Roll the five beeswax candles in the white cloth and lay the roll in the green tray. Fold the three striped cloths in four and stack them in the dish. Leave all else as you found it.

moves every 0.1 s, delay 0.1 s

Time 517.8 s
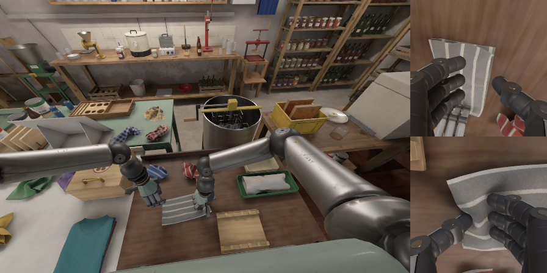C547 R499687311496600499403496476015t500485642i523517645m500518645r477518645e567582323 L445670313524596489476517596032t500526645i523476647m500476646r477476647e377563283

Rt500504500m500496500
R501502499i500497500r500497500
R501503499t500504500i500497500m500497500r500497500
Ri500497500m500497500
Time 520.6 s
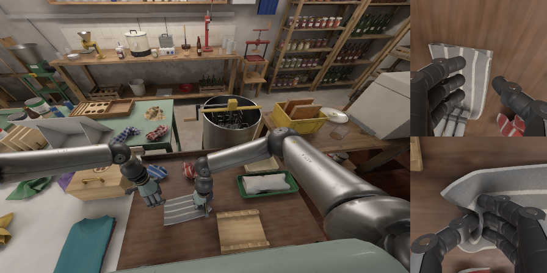C547 R498686310498600500403498476002t500492642i523507645m500511646r477509645e564582323 L445670312524596489476517596032t500526645i523476647m500476646r477476647e377563282

R498483499500501498500m500494499
R498481498500501498500t500505498i500498499
R497480498501501499500r500498499
R498481499501501499500m500494498e493481506
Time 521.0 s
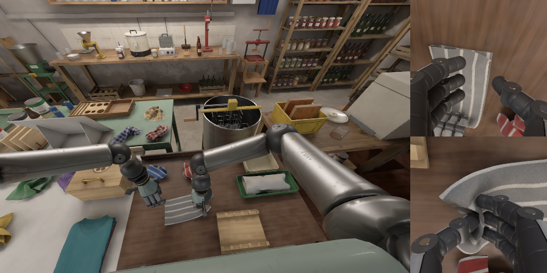C547 R497679310500600500402500478001t500492642i523506645m500511647r477508645e562578324 L445670312524596489476517596032t500526645i523476647m500476646r477476647e377563282

R498480500500501499500e490474507
R499480500e492474506
R499481499500502500500e493475505
R499481499e497478504
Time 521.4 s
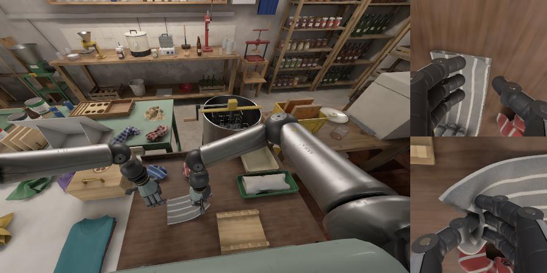C547 R496670310501600501402501479001t500492642i523505644m500511647r477507645e559566327 L445670312524596489476517596032t500526645i523476647m500476646r477476647e377563282

R499480500500501500500
R499480500499501500500
R499481499499501500500e499482502
R499480500500501500500e496474502
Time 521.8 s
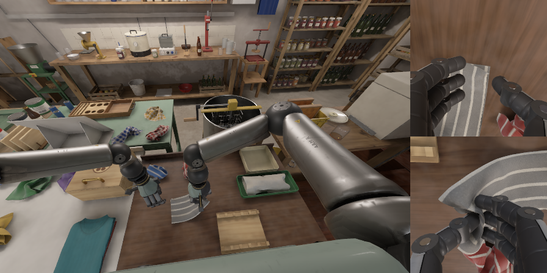C547 R495662310501600500402501481001t500492642i523505644m500511647r477507645e558559328 L445670312524596489476517596032t500526645i523476647m500476646r477476647e377563283

R499480500500502500500e496479501
R499481499
R500481500500501500500
R501480502e501480500
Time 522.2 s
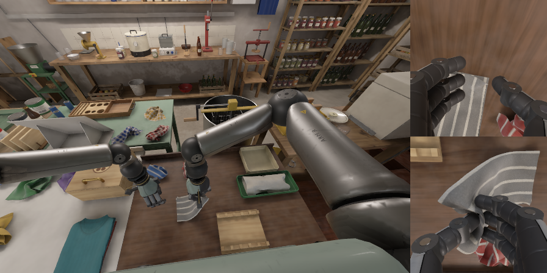C547 R494654310501600500401501483001t500492642i523505644m500511647r477507645e558551328 L446670312524596489476517596032t500526645i523476647m500476646r477476647e377563283

R502480502500501500500e500474499
R502480501e500477498
R502481501500501500500
R503481502
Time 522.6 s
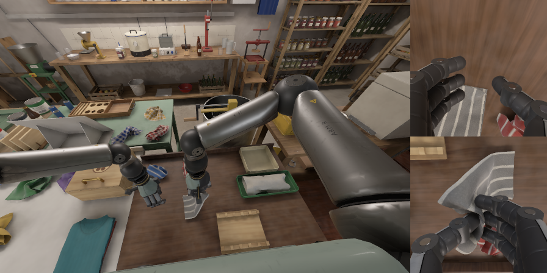C547 R494644311501600500401501484001t500492642i523505644m500511647r477507645e558541328 L445669312524596489476517596032t500526645i523476647m500476646r477476647e377563282

R504480502500501500500e503480497
R504480502500502500500e502475496
R503481502e503479496
R502481502e506485497 L501500499
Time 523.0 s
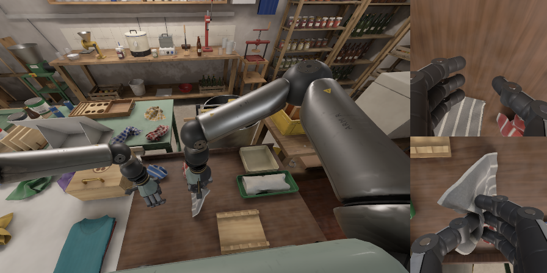C547 R495636313501600500401501486001t500492642i523505644m500511647r477507645e560532326 L445670312524596489476517596032t500526645i523476647m500476646r477476647e377563282

R502481501500501500500e506488497
R503481501e506489497
R503482502500501500500e506490497
R503485502e504491497
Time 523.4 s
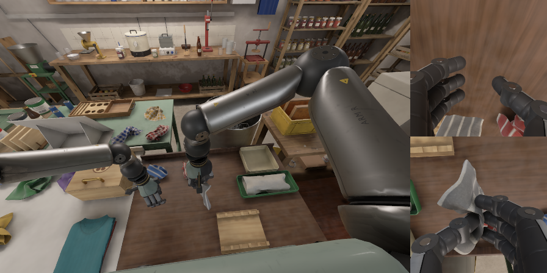C547 R496628314501600500401501487001t500492642i523505644m500511647r477507645e563527325 L446670312524596489476517596032t500526645i523476647m500476646r477476647e377563283

R502489500
R501492500
R501495500
hold
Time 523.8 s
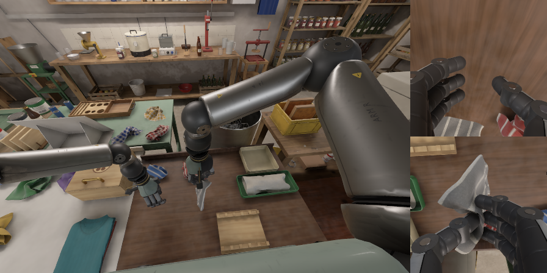C547 R497624314501600500401501488001t500492642i523505644m500511647r477507645e563524324 L446670312524596489476517596032t500526645i523476647m500476646r477476647e377563283

hold
hold
hold
hold
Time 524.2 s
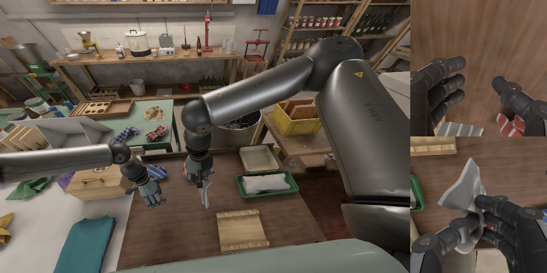C547 R497624315501600500401501488001t500492642i523505644m500511647r477507645e563524324 L446670312524596489476517596032t500526645i523476647m500476646r477476647e377563283

hold
hold
hold
hold
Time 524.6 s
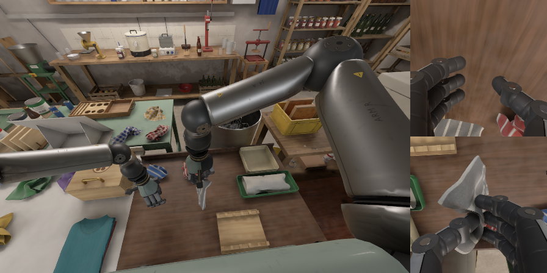C547 R497624315501600500401501488001t500492642i523505644m500511647r477507645e563524324 L446670312524596489476517596032t500526645i523476647m500476646r477476647e377563283

hold
hold
hold
hold
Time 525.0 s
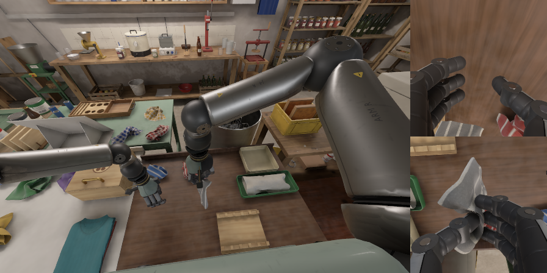C547 R497624315501600500401501488001t500492642i523505644m500511647r477507645e563524324 L446670312524596489476517596032t500526645i523476647m500476646r477476647e377563283

hold
hold
hold
hold
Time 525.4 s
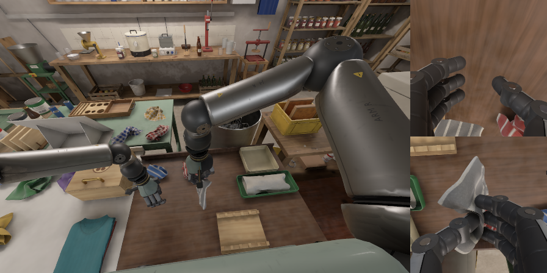C547 R497624315501600500401501488001t500492642i523505644m500511647r477507645e563524324 L446670312524596489476517596032t500526645i523476647m500476646r477476647e377563283

hold
hold
hold
R504499502 L500498500500501501500
R508499505 L500497501501501502500
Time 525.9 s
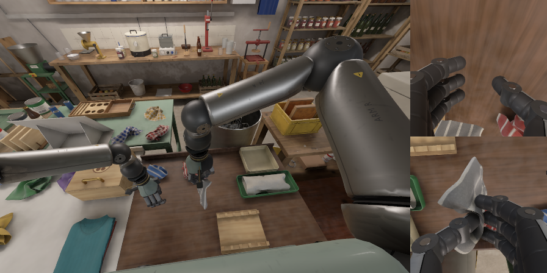C547 R497624315501600500401501488001t500492642i523505644m500511647r477507645e564524324 L445670312524596489476517596032t500526645i523476647m500476646r477476647e377563283

R512498509 L500496503501501502500
R515498513 L500495504502502503500
R518498516 L499493504502502504500
R520498518 L498493505502502504500
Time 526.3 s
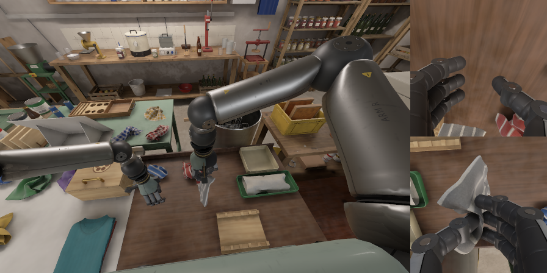C547 R502623320501600500401501488001t500492642i523505644m500511647r477507645e571524323 L445668314520598490478514597032t500526645i523476647m500476646r477476647e378561284

R521498519 L499493506503502504500
R520497519 L498493505503503504500
R521497520 L498492505502503504500
R521497519500501500500 L498493505502502504500
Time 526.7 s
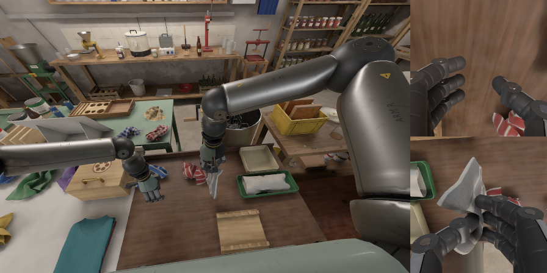C547 R510622329501600500401501488001t500492642i523505644m500511647r477507645e579525322 L443665317514599493481509598032t500526645i523476647m500476646r477476647e380559286

R520498519e516499496 L498493505502502504500
R520498519e514499496 L498493505502502503500
R520498519e513499496 L498493505502502503500
R520497519e513500496 L497493505502502503500
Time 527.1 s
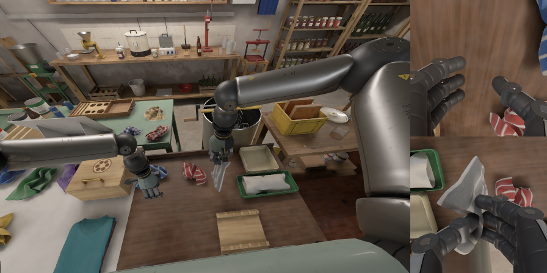C547 R519622338501600500401501489001t500492642i523505644m500511647r477507645e586524320 L442663320508600496484506598032t500526645i523476647m500476646r477476647e381557288

R521497519e512500496 L498493505501502503500
R521498519e511500496 L498493505501501503500
R521499518e511500496 L497492505502501502500
R521499518 L497492505502501502500
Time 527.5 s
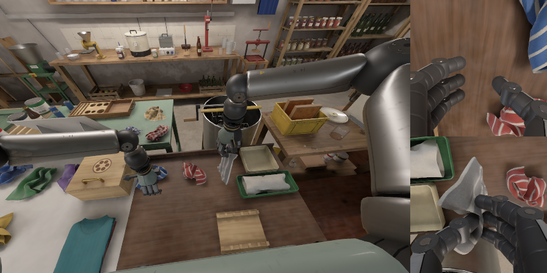C547 R527621347500600500401500489001t500492642i523505644m500511647r477507645e591524318 L440660322504600497486503599032t500526645i523476647m500476646r477476647e382554289

R520499517 L497493505501501502500
R521500517 L497493505501501502500
R522501517 L496492505501501502500
R522500516 L497492506
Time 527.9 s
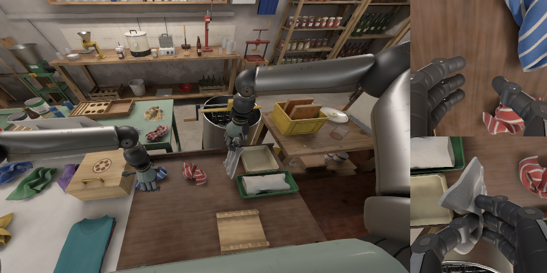C547 R537621355501600500401501489001t500492642i523505644m500511647r477507645e595525316 L439657325501600499487501599032t500526645i523476647m500476646r477476647e383552290

R522500516 L497492506500501501500
R522500516 L496492505
R522501517 L496493505
R522501517e500500500 L496493505
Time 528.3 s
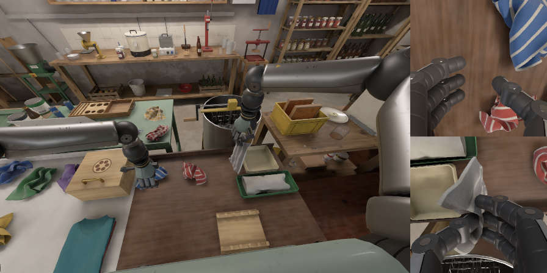C547 R546622363500600500401500489001t500492642i523505644m500511647r477507645e598526315 L437653328500600499488501599032t500526645i523476647m500476646r477476647e383550290

R521500516 L496493505
R521499516 L496492505
R522502515 L496492506
R524504514 L496492506
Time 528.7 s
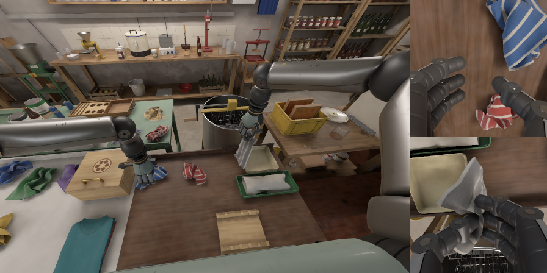C547 R555622371500600500401500489001t500492642i523505644m500511647r477507645e599527315 L435650331500600499488501599032t500526645i523476647m500476646r477476647e382549290

R524505512 L495492507
R524506510 L494491508
R522507506 L494492508
R519508503 L495494507
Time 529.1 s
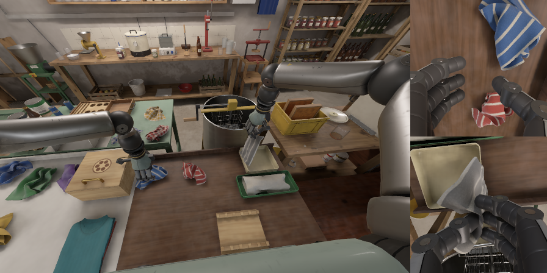C547 R566625377500600500401500489001t500492642i523505644m500511647r477507645e601529315 L433647334500600499488501599032t500526645i523476647m500476646r477476647e382547289

R513507501 L496496505
R509505499 L497497503
R505502499
hold
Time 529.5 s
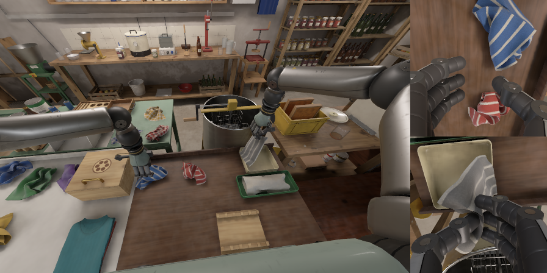C547 R571628378500600500401500489001t500492642i523505644m500511647r477507645e602531314 L431646337500600499488501599032t500526645i523476647m500476646r477476647e382546290

hold
hold
hold
hold
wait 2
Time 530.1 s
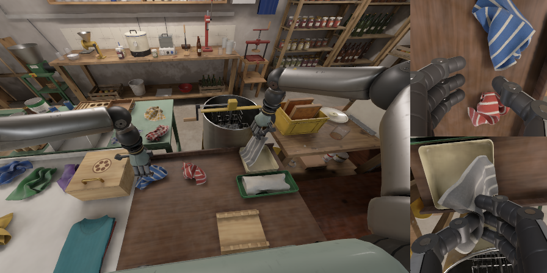C547 R571628378500600500401500489001t500492642i523505644m500511647r477507645e602531314 L431646337500600499488501599032t500526645i523476647m500476646r477476647e382546290

hold
R499498498 L499499499
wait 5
R501500499
R503501499500499501500
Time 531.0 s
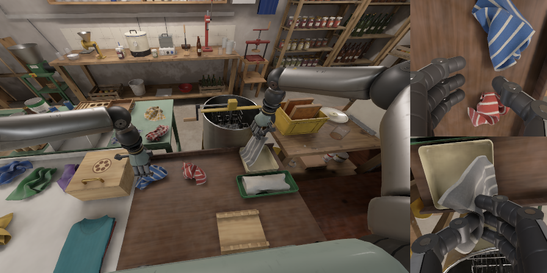C547 R571628378500600500401500489001t500492642i523505644m500511647r477507645e602531314 L431646337500600499488501599032t500526645i523476647m500476646r477476647e382546290

R506503499
R509504499 L500500499
R510505500
R509507500
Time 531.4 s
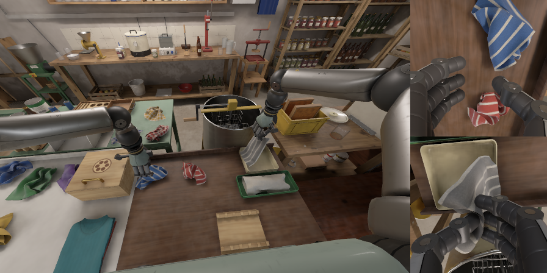C547 R575630378499600500401499488001t500492642i523505644m500511647r477507645e604532314 L431646337500600499488501599032t500526645i523476647m500476646r477476647e382547290

R506510499
R504511499e500513503
R505510499e500513503
R508509499e499507502
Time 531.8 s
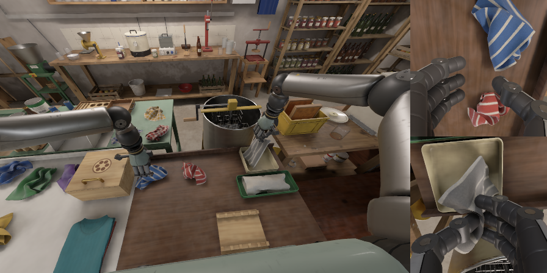C547 R577635378499600500401499488001t500492642i523505644m500511647r477507645e605536314 L431646337500600499488501599032t500526645i523476647m500476646r477476647e382546290

R510507500
R511506500
R511506499
R511506499
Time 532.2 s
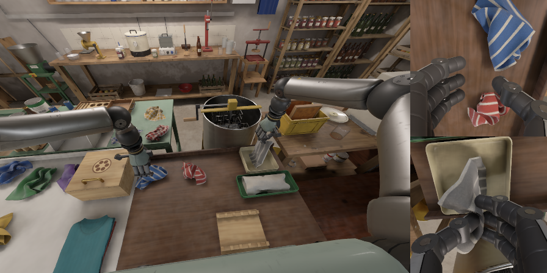C547 R582639379499600500401499488001t500492642i523505644m500511647r477507645e606538314 L431646337500600499488501599032t500526645i523476647m500476646r477476647e382546290

R510507500e500511502
R509508500e499513503
R508509499e498511503
R509509500
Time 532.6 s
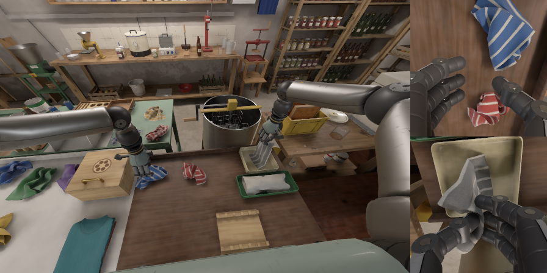C547 R586643380499600500401499488001t500492642i523505644m500511647r477507645e607542313 L431646337500600499488501599032t500526645i523476647m500476646r477476647e382547290

R509509499
R508508500
R508509499
R508509499
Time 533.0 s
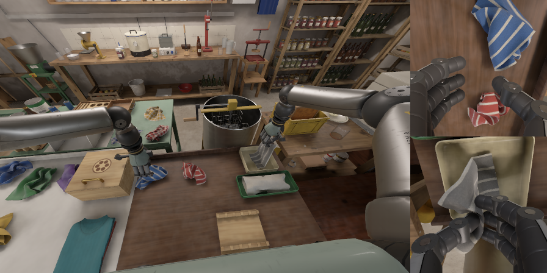C547 R590647380499600500401499488001t500492642i523505644m500511647r477507645e608544314 L431646337500600499488501599032t500526645i523476647m500476646r477476647e382546290

R508508500e499512502
R508508500e498513502
R509509499
R508509499
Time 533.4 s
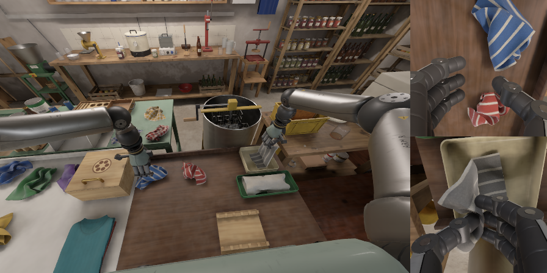C547 R594651380499600500401499488001t500492642i523505644m500511647r477507645e608548313 L431646337500600499488501599032t500526645i523476647m500476646r477476647e382546290

R508509499
R508509500
R507509500500499499500
R507509499
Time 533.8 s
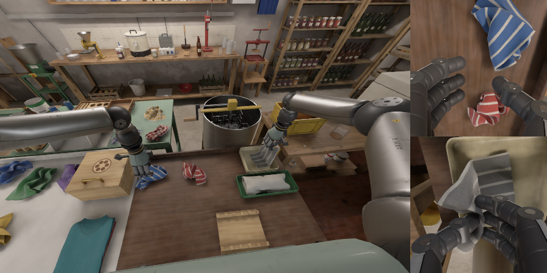C547 R598656381500600500401499488001t500492642i523505644m500511647r477507645e608551314 L431646337500600499488501599032t500526645i523476647m500476646r477476647e382546290

R508508499 L499499499
R508509499
R508509500
R508509499
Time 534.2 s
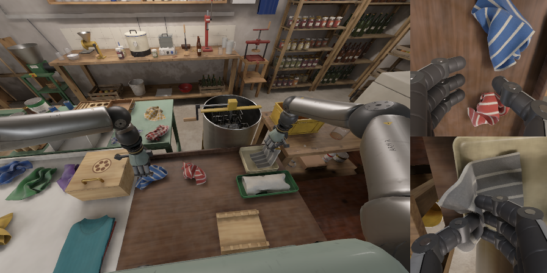C547 R601661381500600500401500487001t500492642i523505644m500511647r477507645e607554314 L431645337500600499488501599032t500526645i523476647m500476646r477476647e382546290

R506508499
R505507500
R504505499
R503503499
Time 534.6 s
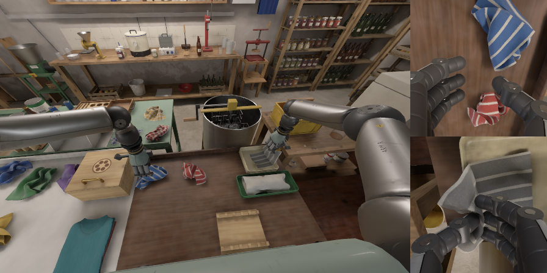C547 R604664382500600500401500487001t500492642i523505644m500511647r477507645e606557315 L431645337500600499488501599032t500526645i523476647m500476646r477476647e382546289

hold
hold
hold
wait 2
R498499498
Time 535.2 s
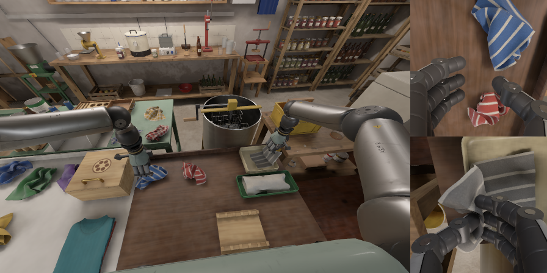C547 R604665382500600500401500487001t500492642i523505644m500511647r477507645e606557315 L431645337500600499488501599032t500526645i523476647m500476646r477476647e382546290

R496500498501500499500
R494502498501499498500
R492502499501498498500
R489503499501498497500
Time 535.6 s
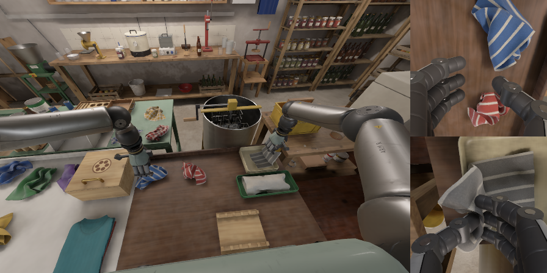C547 R602666382502600501401502486001t500492642i523505644m500511647r477507645e606557315 L431645337500600499488501599032t500526645i523476647m500476646r477476647e382546290

R488503498501498497500
R489504498501498497500
R489505498501497497500
R489505497500497496500
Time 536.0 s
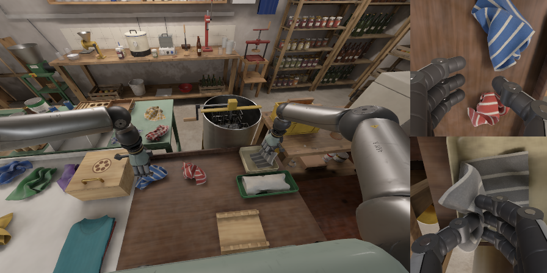C547 R597668382506600503402507482001t500492642i523505644m500511647r477507645e604558316 L431645337500600499488501599032t500526645i523476647m500476646r477476647e382546290

R490505497500497496500
R490506497501497496500
R490506497501497496500
R490506497501498497500
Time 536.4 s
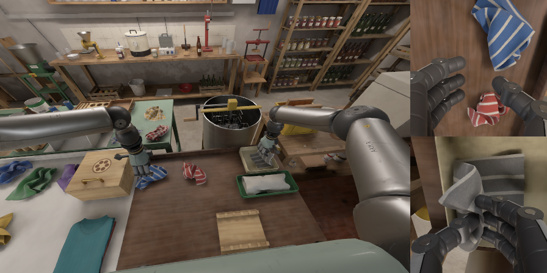C547 R593671381513599504403513478001t500492642i523505644m500511647r477507645e601559318 L431646337500600499488501599032t500526645i523476647m500476646r477476647e382546289

R491506498501498498500
R492507498500498498500
R492507497500498498500
R492508497
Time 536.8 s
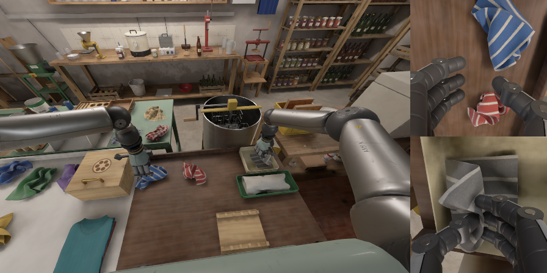C547 R589675380516599504404516475001t500492642i523505644m500511647r477507645e598561319 L431645337500600499488501599032t500526645i523476647m500476646r477476647e382546290

R493508497
R494508498500500501500
R494508498500500502500
R494508498
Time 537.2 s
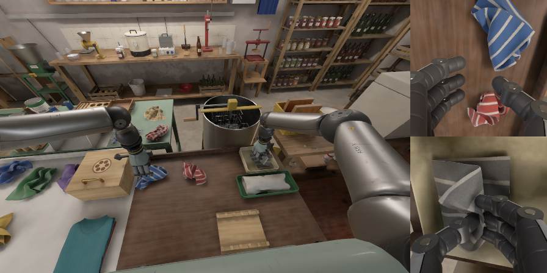C547 R587679380514599504404515475001t500492642i523505644m500511647r477507645e597563319 L431645337500600499488501599032t500526645i523476647m500476646r477476647e382546290

R495507498500500501500
R497505498
R498503498
hold
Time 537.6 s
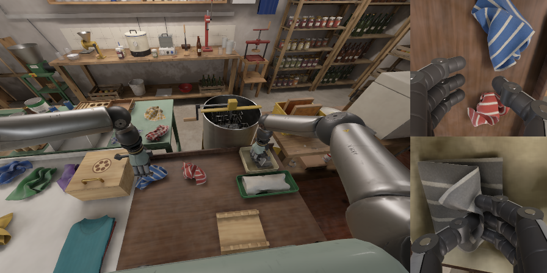C547 R585682380514599504404514475001t500492642i523505644m500511647r477507645e595565319 L431646337500600499488501599032t500526645i523476647m500476646r477476647e382546289

hold
hold
R501499499499500502500
R502500499499499504500
R503501498498499505500
